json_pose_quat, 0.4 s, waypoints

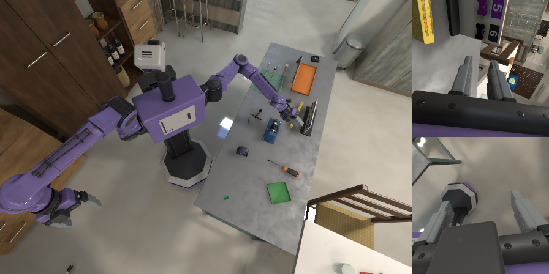R 411 -458 458, 20 8 -98, 9 -99 -7, 94. L 416 670 109, 73 44 -52, 48 21 85, 26. Base. Camera 660 -125 1119, -40 21 -89, 49 87 -1
{"right": {"position": [0.411, -0.458, 0.458], "rotation": [0.038, -0.993, -0.040, -0.101], "gripper": 0.094}, "left": {"position": [0.416, 0.670, 0.109], "rotation": [0.228, 0.455, 0.744, 0.432], "gripper": 0.026}, "base": [0.000, 0.000, 0.000]}

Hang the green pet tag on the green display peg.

{"right": {"position": [0.412, -0.458, 0.458], "rotation": [0.039, -0.993, -0.040, -0.101]}, "left": {"position": [0.464, 0.507, 0.138], "rotation": [0.124, 0.575, 0.767, 0.256]}}
